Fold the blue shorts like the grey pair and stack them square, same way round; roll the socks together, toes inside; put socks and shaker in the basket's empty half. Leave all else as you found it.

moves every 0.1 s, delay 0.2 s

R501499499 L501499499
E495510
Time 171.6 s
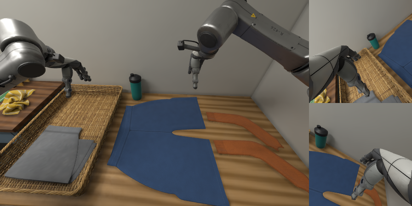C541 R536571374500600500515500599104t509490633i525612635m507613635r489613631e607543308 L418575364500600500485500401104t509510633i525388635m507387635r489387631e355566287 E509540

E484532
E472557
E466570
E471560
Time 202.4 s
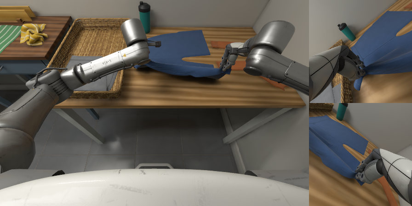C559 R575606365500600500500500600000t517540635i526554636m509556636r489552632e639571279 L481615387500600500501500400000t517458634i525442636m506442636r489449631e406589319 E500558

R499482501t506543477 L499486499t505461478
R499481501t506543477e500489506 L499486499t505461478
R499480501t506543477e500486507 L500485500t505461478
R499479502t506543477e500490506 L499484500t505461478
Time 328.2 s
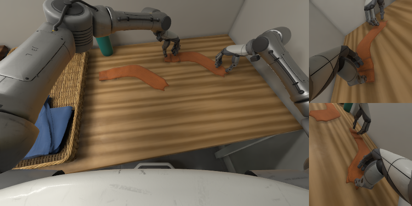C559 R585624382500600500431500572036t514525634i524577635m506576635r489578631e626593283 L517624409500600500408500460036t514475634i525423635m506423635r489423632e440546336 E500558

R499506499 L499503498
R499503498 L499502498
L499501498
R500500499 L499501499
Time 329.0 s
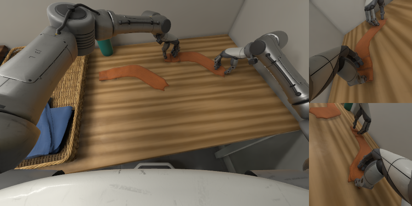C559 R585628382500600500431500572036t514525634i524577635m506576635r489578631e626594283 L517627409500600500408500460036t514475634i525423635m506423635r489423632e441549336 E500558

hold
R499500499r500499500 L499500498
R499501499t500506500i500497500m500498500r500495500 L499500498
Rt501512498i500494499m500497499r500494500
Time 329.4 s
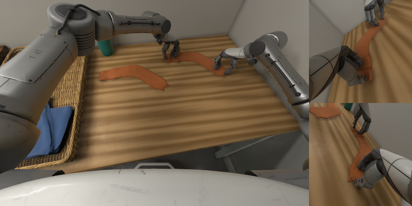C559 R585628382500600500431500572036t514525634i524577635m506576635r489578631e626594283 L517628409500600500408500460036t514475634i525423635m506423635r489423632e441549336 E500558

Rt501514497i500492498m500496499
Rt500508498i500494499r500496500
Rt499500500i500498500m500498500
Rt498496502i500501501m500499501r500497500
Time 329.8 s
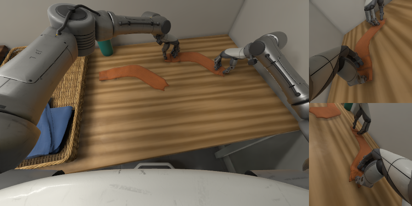C559 R585629382500600500431500572019t516536632i524570634m506573634r489572631e626594283 L517628409500600500408500460036t514475634i525423635m506423635r489423632e441549336 E500558

Rt499497501i500501501 L499499499t500498500i500502500m500501500r500502500
Rt500504499i500497500m500497500r500498500 L499500499t501495500i500505500m500504500r500506500
Rt501512497i500493499m500495499r500498500 L499501498
R499501499t500512497r500498500 L499501498t501496500i500505500m500504500r500506500
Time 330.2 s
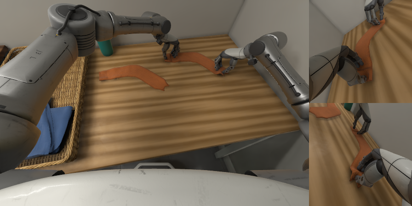C559 R585629382500600500431500573019t516535633i524569635m506571634r489568631e626594283 L517628409500600500408500460033t515474634i525425635m506424635r489425632e441549336 E500558

Rt500509498i499494499m500496500r500497500 Lt501496500i500505500m500504500r500506500
Rt499505499i499496499m500497500r499497500 L499501498i500505500m500504500r500506500
Rt499503499i499496499m500497500r499497500 L499502498t501496500i500505500m500504500r500506500
Rt499504499i500496499m500497500r500497500 Lt501496500i500505500m500505500r500506500
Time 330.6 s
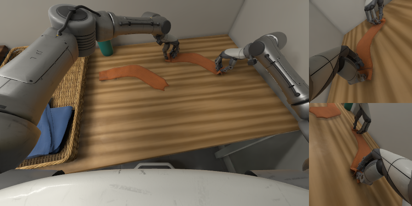C559 R585629382500600500431500573002t518546630i524563633m506565634r489565631e626595283 L517628409500600500408500460023t515469634i525431636m506429635r489433632e441550336 E500558

Rt499504499i500496499m500497500r500497500 Li500505500r500506500
R500501500t499504499i500496499 Lt501496500i500506500m500505500r500506500
Rt499505499i500495499m500497500r500498500 Lt501496500i500506500m500505500r500506499
Rt499505499 Lt501496500i500506499m500505500r500506499
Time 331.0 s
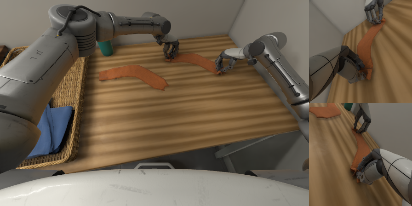C559 R585629383500600500431500572000t518546631i524562633m506563634r489562631e626595283 L517628409501600500408501460014t516465634i525436636m506434635r489440632e441550336 E500558

Rt500506498i499495499m500497499r500498500 L499501499t501496500i500507499m500505500r500506500
Rt500507497i499494498m500497499 Lt501496500i500506499m500505500
Rt500507497m500496499r500498500 Lt501495500i500505500m500505500r500503500
R500501499t500507497 L498502498t501495500i499505499m500505500
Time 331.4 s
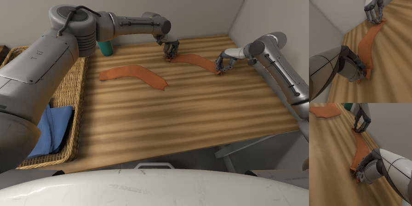C559 R585629383500600500431500572000t518546631i524561634m506562634r489560631e626594283 L517628409501600500408500460004t517462634i525443636m506440635r489447632e441550336 E500558

Rt500507497m500497499 Lt501494500i499506499m500505500
Rt500507497 L499502498t501493500m500506500
Rt500507498 L499502498t501494498i499504499m500502499
Rt500507498 Lt502486496i498509497m500505498
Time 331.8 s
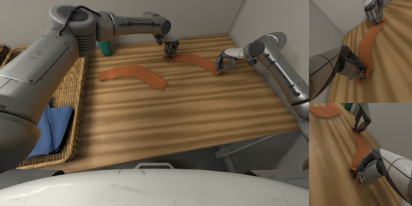C559 R585629383500600500431500572000t518546631i524561634m507562634r489559631e626594283 L517628409500600500408500460000t517460636i526444636m507444636r489448631e441550336 E500558

Rt500507497 L498502498t503478492i497512495m499507496
Rt500508497i499493498m500497499 Lt503477492i496513495m499508497
Rt500508497 Lt503477492
Rt500508497 Lt503477492
R499501499t500508497 Lt503477492
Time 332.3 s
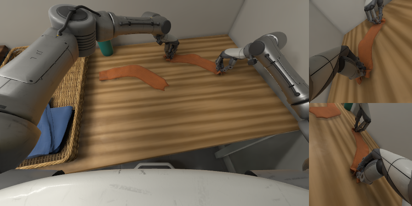C559 R585629383500600500431500572000t518546631i524561634m507562634r489559631e626594283 L517628409500600500408500460000t517459636i524445636m506446636r489448631e441550336 E500558

Rt500508497m500496499r500499500 L499502498t503477492
Rt500508497 Lt503477492
Rt500508497 Lt503477492
Rt500509497 Lt503478492
Rt500509497 Lt503478492
Rt500509497 Lt503478492
Rt500509497i499493498 Lt503478492
Rt500509497 Lt503478492
R500501499t500509497 Lt503478492
Rt500509497m499496499r500499500 Lt503478492
Rt500509496i499492497 Lt503478492
Rt500510496 Lt503478492
Rt500510496 Lt503478492
Rt500510496m500496498 Lt503478492
Rt500510496 Lt503478492
Rt500510496 Lt503478492
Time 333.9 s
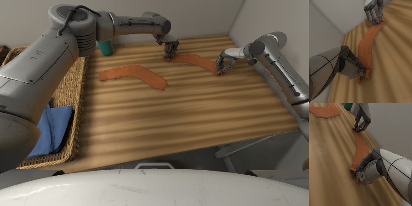C559 R585629383500600500431500572000t518546632i524561635m506561635r489557631e626594283 L517628409500600500408500460000t517459636i524445636m506446636r489448631e441550336 E500558

R499500499t500510496 L499501498t503478492
R499495498t500510496 L498496498t503478492
R498488498t500510496 L497490497t503478492
R496481497t500510496 L496483497t503478492m500507496
R495478496t500510496 L495478496t503478492
R496477496t500510496 L495476496t503478492
R496478497t500510496 L495478496t503478492
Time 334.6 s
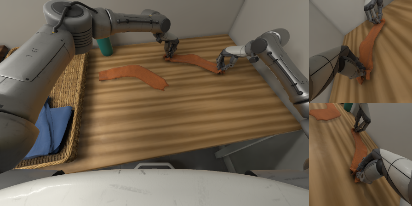C559 R584624382500600500431500572000t518546632i524561635m506561635r489557631e627592283 L516624408500600500408500460000t517459636i524445636m507446636r489448631e437545336 E500558

R496481498t500510496 L496481497t503478492
R497484498t500510496e499496506 L497484497t503478492e500491500
R498490498t500510497e499497504 L498490498t503478492
Rt500510497 Lt503478492
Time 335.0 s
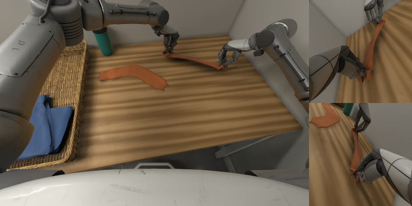C559 R583615381500600500431500573000t518546632i524561635m506560635r489557631e628589285 L515615408500600500408500460000t517459636i524445636m507446636r489448631e434539336 E500558

Rt500510496 Lt503478492
Rt500510496r500499500 Lt503478492
Rt500510496i499491497 Lt503478492
Rt500510496 L499499498t503478492
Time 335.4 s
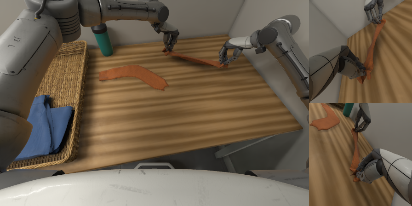C559 R583614381500600500431500573000t518546632i524561635m506560635r489557631e628589285 L515614408500600500408500460000t517459636i524445636m507446636r489448631e434538336 E500558

Rt500510496 Lt503478492
Rt500510496 L498499497t503478492
Rt500510496m500496499 Lt503478492
Rt500510496 Lt503478492
Rt500510496 Lt503478492
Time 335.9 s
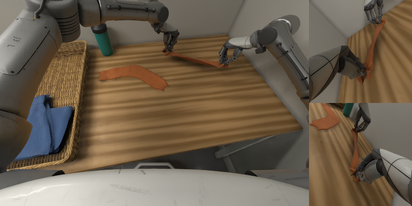C559 R583614381500600500431500572000t518546632i525561635m506560635r489556631e628589285 L515614407500600500408500460000t517459636i524445636m507446636r489448631e434538336 E500558

Rt500510496m500496498 Lt503478492
Rt500510496 Lt503478492
Rt500510496 Lt503478492
Rt500510496 Lt503478492
Rt500510496 Lt503478492
Rt500510496 Lt503478492
Rt500510496 Lt503478492
R499497499t500510496 L499497499t503478492
R499492499t500510496e499494502 L499492499t503478492e504498500
R499484499t500510496e499486502 L499484499t503478492e504490500
R499477499t500510496e498480503 L499477498t503478492e503484500
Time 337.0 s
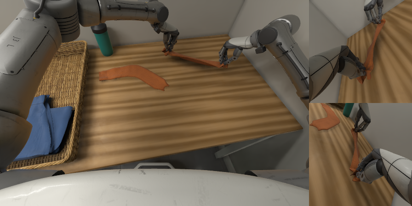C559 R583614381500600500431500573000t518546632i525561635m506560635r489556631e628588285 L515614407500600500408500460000t517459636i524445636m507446636r489448631e434538336 E500558

R499476499t500510496e498479503 L499476498t503478492e503482500
R499479499t500510496e498480502 L499479498t503478492e504484500
R499487499t500510496e498486501 L499487499t503478492e505490500
Rt500510496 Lt503478492
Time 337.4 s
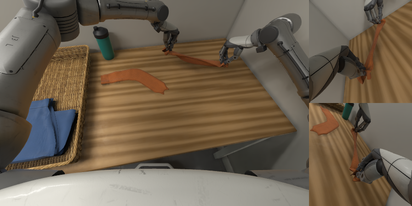C559 R583613381500600500431500573000t518546632i525561635m506560635r489556631e628588285 L515613407500600500408500460000t517459636i524445636m507446636r489448631e434538336 E500558

Rt500510496 Lt503478492
Rt500510496 L499499498t503478492
Rt500510496 Lt503478492
Rt500510496 Lt503478492
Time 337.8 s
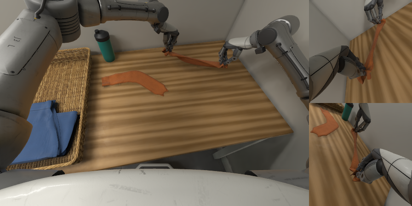C559 R583614381500600500431500573000t518546632i525561635m506560635r489556631e628589284 L515614407500600500408500460000t517459636i524445636m507446636r489448631e434538336 E500558

Rt500510496 Lt503478492 B499501500
Rt500510496 Lt503478492 B495508503
Rt500510496 Lt503478492 B488521508
Rt500510496 Lt503478492 B480534513
